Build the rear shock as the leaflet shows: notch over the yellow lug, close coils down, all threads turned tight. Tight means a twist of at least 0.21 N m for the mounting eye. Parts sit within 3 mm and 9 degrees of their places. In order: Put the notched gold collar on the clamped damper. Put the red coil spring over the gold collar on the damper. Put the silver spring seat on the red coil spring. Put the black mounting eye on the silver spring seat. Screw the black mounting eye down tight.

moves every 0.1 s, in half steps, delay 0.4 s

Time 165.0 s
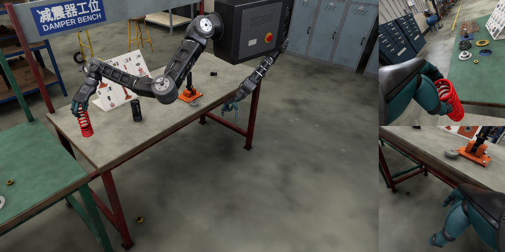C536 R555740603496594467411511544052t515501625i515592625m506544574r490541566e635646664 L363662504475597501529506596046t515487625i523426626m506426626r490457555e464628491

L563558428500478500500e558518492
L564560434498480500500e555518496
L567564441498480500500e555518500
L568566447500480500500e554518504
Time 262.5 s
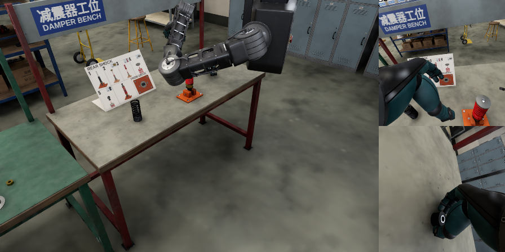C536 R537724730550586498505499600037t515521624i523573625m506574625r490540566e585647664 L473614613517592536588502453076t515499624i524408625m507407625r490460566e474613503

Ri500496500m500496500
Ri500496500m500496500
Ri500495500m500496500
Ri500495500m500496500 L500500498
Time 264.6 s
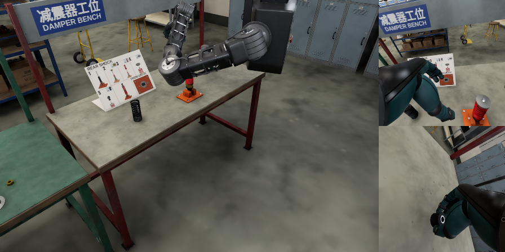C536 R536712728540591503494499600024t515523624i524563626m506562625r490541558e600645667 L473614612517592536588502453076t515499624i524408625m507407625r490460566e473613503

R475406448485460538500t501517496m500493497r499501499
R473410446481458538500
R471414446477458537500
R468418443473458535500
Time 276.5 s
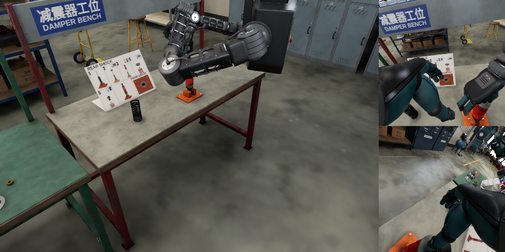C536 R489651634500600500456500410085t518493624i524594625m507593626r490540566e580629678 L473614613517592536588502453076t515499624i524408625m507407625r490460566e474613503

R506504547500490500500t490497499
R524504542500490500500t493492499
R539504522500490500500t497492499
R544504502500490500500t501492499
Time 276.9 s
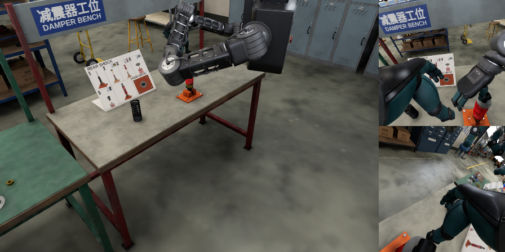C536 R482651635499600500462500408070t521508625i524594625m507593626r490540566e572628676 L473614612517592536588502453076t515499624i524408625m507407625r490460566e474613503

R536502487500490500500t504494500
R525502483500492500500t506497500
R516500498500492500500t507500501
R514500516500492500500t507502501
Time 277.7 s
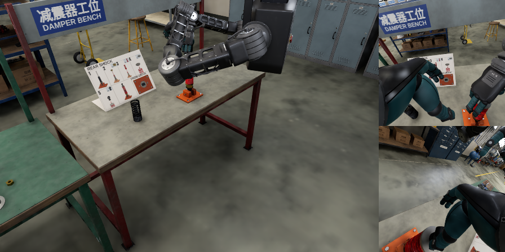C536 R493651640499600500476500403082t514496624i524594625m507593626r490540566e579627679 L473614612517592536588502453076t515499624i524408625m507407625r490460566e474613503

R500500502t499507500i500494500m500495499
R501500508500498500500
R500498514t500506500i500494500m500495500
R498496518500498500500t500506500i500494500m500495500
R496496518500496500500t500505500i500494500m500495500
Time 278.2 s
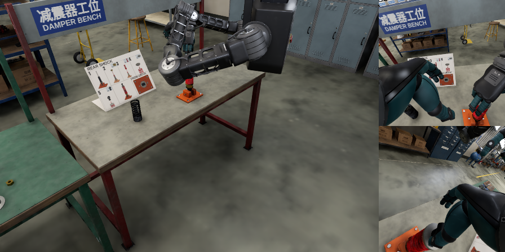C536 R494651642500600500477500403078t516500624i524594625m507593626r490540566e580627680 L473614612517592536588502453076t515499624i524408625m507407625r490460566e474613503

R496498516500494500500t500505500i500494500m500495500
R496498514500494500500t500505500i500495500m500495500
R495498509500496500500t500504500i500495500m500495500
R495498505500496500500t500504500i500495500m500495500
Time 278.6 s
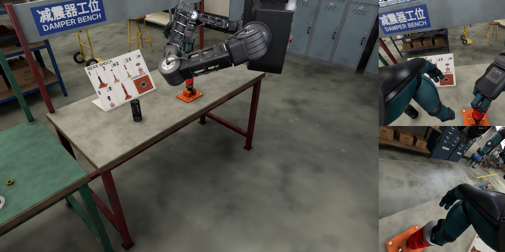C536 R494651644500600500478500402064t515507624i524586625m507587625r490540566e580626680 L473614613517592536588502453076t515499624i524408625m507407625r490460566e474613503

R497498504t500504500i500495500m500495500
Rt500504500i500495500m500495500
R500500502t500504500i500495500m500496500
Rt500504500i500496500m500496500
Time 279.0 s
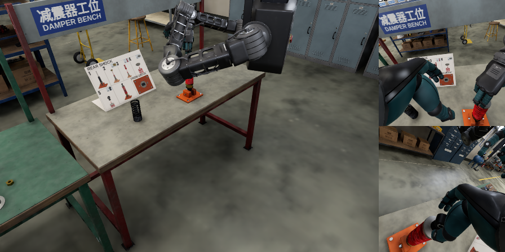C536 R493650647500600500482500402051t515514624i524579625m506581625r490540566e578626680 L473614613517592536588502453076t515499624i524408625m507407625r490460566e474613503

Rt500504500i500496500m500496500
Rt500504500i500496500m500496500
Rt500504500i500496500m500496500
Rt500504500i500496500m500496500
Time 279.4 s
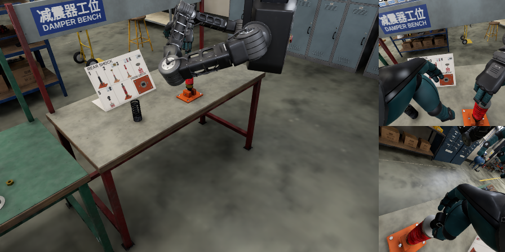C536 R492650648500600500483500401041t515518624i524573625m506575625r490540566e578625680 L473614613517592536588502453076t515499624i524408625m507407625r490460566e474613503

Rt500504500i500496500m500496500
Rt500504500i500496500m500496500
Rt500504500i500496500m500496500
Rt500504500i500496500m500496500
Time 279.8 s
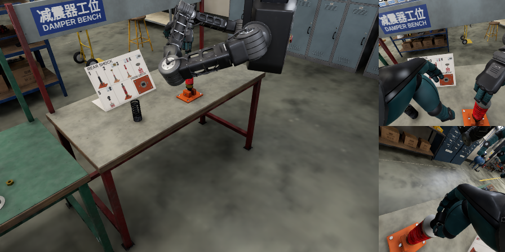C536 R492650648500600500483500401031t515523624i524568625m506570625r490540566e578625680 L473614612517592536588502453076t515499624i524408625m507407625r490460566e474613503

Rt500504500i500501500m500496500
Rt500499500i500501500m500496500
Rt500506499i499496499m500498499
Rt502518494i499489497m499492496r500500498
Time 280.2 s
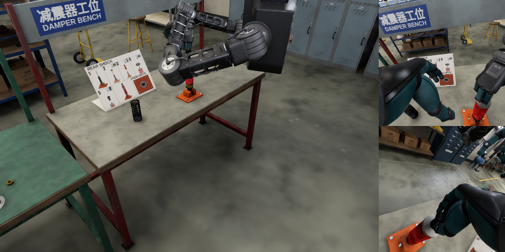C536 R492650648500600500483500401022t515527624i524563625m506565625r490540566e578625680 L473614612517592536588502453076t515499624i524408625m507407625r490460566e474613503

Rt503528489i498485495m499488494r500500497
R500500500500504500500
R500498500500530500500t504527489i497485494m499487494r500500497
R500498498500558500500t505524491i497485495m499488495r500500497
R500498498500570500500t505526490
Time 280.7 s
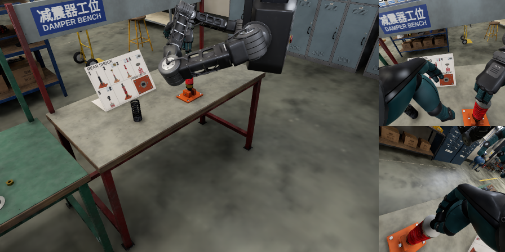C536 R492650648500600500483500401017t515530624i524562625m506562625r490540565e578625680 L473614612517592536588502453076t515499624i524408625m507407625r490460566e474613503

R500496498500572500500t506529488i498483494m500486494r500500497
R500498500498570500500
R498498500498568500500r500501497
R498498500500566500500t508529488
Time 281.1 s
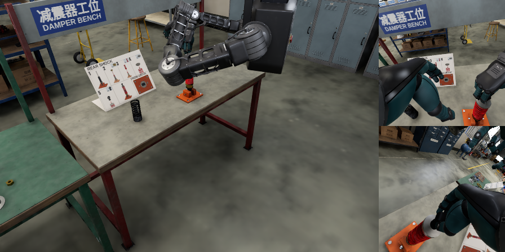C536 R492651647500600500457500410015t513532624i523561625m505561624r490540561e583626681 L473614612517592536588502453076t515499624i524408625m507407625r490460566e474613503

R498498500500564500500
R498498500498560500500t510530487i497485494m498485493r500501499
R500498500498556500500
R500498500500554498500
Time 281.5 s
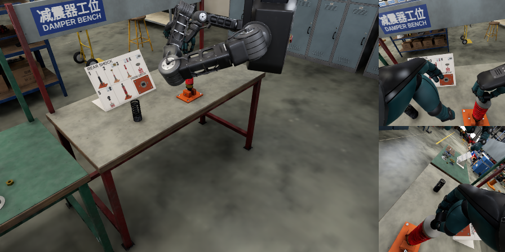C536 R492651647500600500419500442014t512532624i524560625m507562625r490541558e593625683 L473614612517592536588502453076t515499624i524408625m507407625r490460566e474613503

R498498500500550498500t513530487r500501499
R498498500500542498500
R500498500500534500500
R500498500500522500500t517530487i497487495m499482491
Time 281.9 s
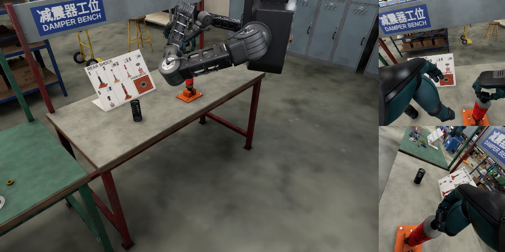C536 R491651647499600499402499481014t509532623i524559625m506563625r490542557e597625683 L473614612517592536588502453076t515499624i524408625m507407625r490460566e474613503

hold
Rt519530487
hold
Rt514524492i499491496m500486494
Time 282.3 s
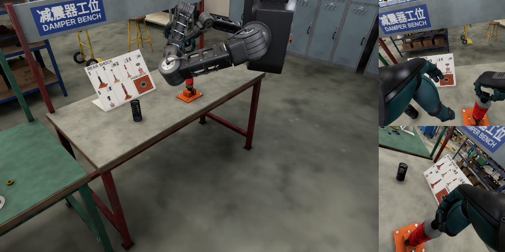C536 R491650647499600500400499509014t507532623i524558624m506564625r490543556e595628681 L473614612517592536588502453076t515499624i524408625m507407625r490460566e474613503

Rt505508498i500497499m500495498
Rt500499500i500501500m500501500
R500498500t500497500i499503500m499503500
Rt500495500i500505500m499505500
R500498500500500500500t505484500i500515500m499516499r500498504
R500496500t507473500i500523501m500523500r500497506
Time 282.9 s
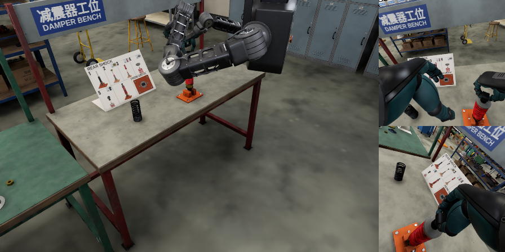C536 R491650647499600500400499510015t507531623i524558625m507564625r490543556e595629681 L473614613517592536588502453076t515499624i524408625m507407625r490460566e474613503

R500478500t506479501i500524501r500498508
R502456500t504489500i500515500m501509500
R508444497r500500504
R519440495t501500500
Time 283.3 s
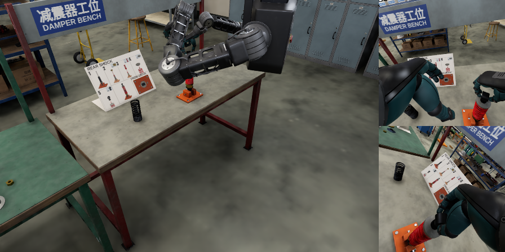C536 R491650647499600500401499510029t508524623i523565625m506571625r490542557e595629681 L473614613517592536588502453076t515499624i524408625m507407625r490460566e474613503

R540440485e510470518
R559442480
R561452482
R549464485
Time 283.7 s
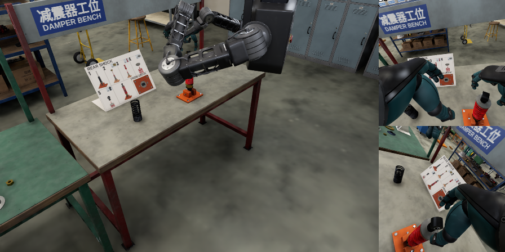C536 R492642647499600500401499510070t514504624i523588626m506589625r490540565e593627682 L473614613517592536588502453076t515499624i524408625m507407625r490460566e474613503

R525480491
hold
R500500500
hold
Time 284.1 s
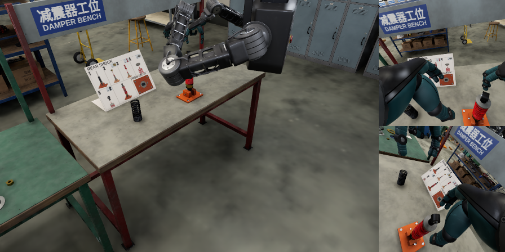C536 R502630643499600500401498511070t515504624i523589625m507589625r490540566e597620685 L473614613517592536588502453076t515499624i524408625m507407625r490460566e474613503

hold
hold
hold
hold
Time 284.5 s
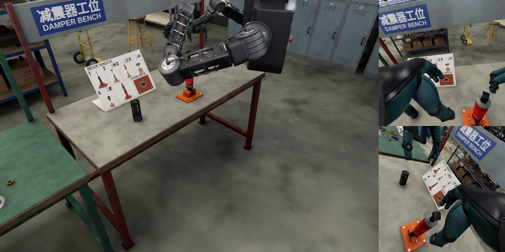C536 R505628642499600500401499511070t515504624i523589625m507589625r490540566e598619686 L473614612517592536588502453076t515499624i524408625m507407625r490460566e474613503

hold
hold
hold
hold
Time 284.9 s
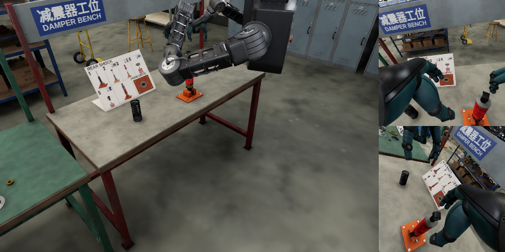C536 R505628642499600500401499510070t515504624i523589625m507589625r490540566e598619686 L473614612517592536588502453076t515499624i524408625m507407625r490460566e474613503

hold
hold
hold
hold
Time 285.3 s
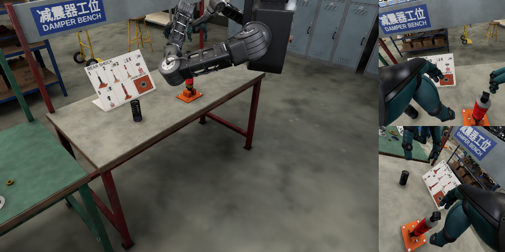C536 R505628642499600500401499510070t515504624i523589625m507589625r490540566e598619686 L473614612517592536588502453076t515499624i524408625m507407625r490460566e474613503

done
